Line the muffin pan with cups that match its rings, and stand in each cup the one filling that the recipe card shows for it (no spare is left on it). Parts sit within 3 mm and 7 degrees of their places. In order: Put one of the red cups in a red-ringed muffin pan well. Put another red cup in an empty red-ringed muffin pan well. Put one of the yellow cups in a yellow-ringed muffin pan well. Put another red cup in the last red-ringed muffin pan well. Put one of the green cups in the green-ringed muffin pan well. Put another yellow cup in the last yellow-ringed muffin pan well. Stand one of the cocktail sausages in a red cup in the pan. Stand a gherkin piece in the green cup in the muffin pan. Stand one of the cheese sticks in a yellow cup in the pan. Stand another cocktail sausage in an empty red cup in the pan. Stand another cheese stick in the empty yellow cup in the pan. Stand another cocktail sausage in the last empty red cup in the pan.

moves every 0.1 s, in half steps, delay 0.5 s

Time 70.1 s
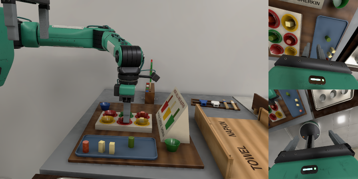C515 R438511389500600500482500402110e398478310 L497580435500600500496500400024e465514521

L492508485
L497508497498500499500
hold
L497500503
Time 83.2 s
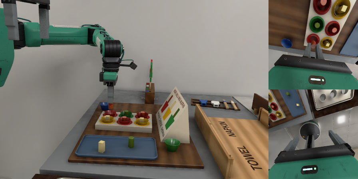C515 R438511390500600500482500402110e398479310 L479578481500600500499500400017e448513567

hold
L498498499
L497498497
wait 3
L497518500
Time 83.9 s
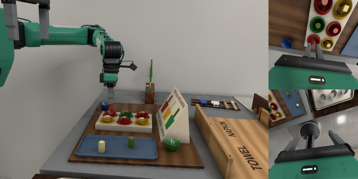C515 R438511390500600500482500402110e398479310 L479579481500600500499500400017e448513567

L496534499e504508495
L496538499
L497530500
L497520500
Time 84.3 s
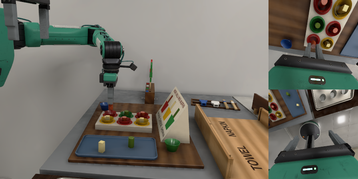C515 R438511390500600500482500402110e398479310 L479579481500600500499500400017e448513567

L498510499500500500507
hold
hold
hold
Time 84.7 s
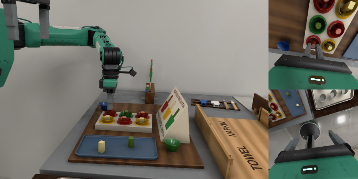C515 R438511390500600500482500402110e398479310 L478586481500600500499500400017e448515566

hold
hold
L499484502
L499468502500500500535e500484500
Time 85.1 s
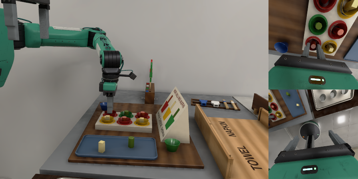C515 R438511390500600500482500402110e398479310 L478588480500600500499500400024e449517566

L498450499e501476498
L497434495e501468496
L496422486
L497416479
L498422469
L497432463
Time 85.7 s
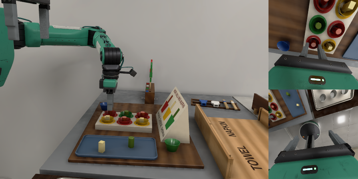C515 R438511390500600500482500402110e398479310 L479584481500600500499500400043e448515566

L496452468
L498472477
L499486489
hold
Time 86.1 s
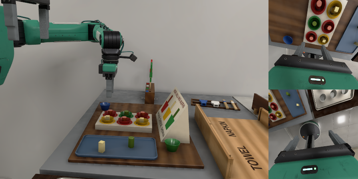C515 R438511390500600500482500402110e398478310 L478567477500600500499500400059e449508565

hold
hold
L497500500
hold
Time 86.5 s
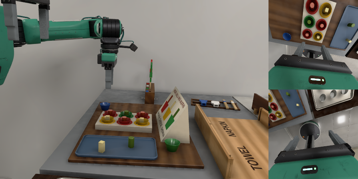C515 R438511389500600500482500402110e398478310 L478558471500600500499500400059e452503560

hold
hold
hold
hold
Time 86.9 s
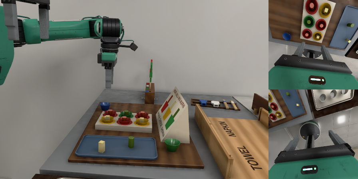C515 R438511390500600500482500402110e398478310 L478558471500600500500500400059e452503559

hold
hold
hold
hold
